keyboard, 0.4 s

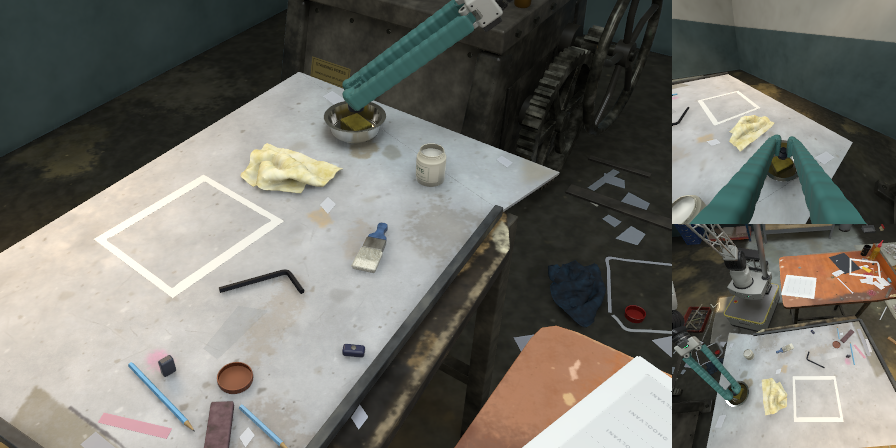R 19 696 1247, -79 61 1, 1 0 100, 14. Camera 793, -2 64 77, 100 3 0

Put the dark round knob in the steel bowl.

> f25 w2 x14
